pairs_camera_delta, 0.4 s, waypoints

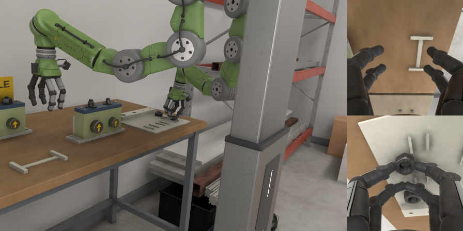R -8 -4 1613, -23 90 38, -69 13 -71, 26, tips 18 -21 146, 18 22 146, -18 4 140, -18 -6 141. L -418 -40 1047, -8 96 25, 82 21 -53, 70, tips 18 43 146, 18 -43 146, -18 -43 146, -18 43 147. Base. Camera 426, 9 -96 -25

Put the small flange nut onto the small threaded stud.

R: position x=-3 y=-30 z=-14 rotation rx=+0.4 ry=-5.3 rz=-1.4 grip=-14 thumb thumb_x=+0 thumb_y=+23 thumb_z=-9 index index_x=+0 index_y=-33 index_z=-15 middle middle_x=+0 middle_y=-14 middle_z=-6 ring ring_x=+0 ring_y=+15 ring_z=-8 | L: grip=+1 thumb thumb_x=+0 thumb_y=+0 thumb_z=+0 middle middle_x=+0 middle_y=+0 middle_z=+0 ring ring_x=+0 ring_y=+1 ring_z=+0 | base forward=+0 left=+0 turn_left=+0.0
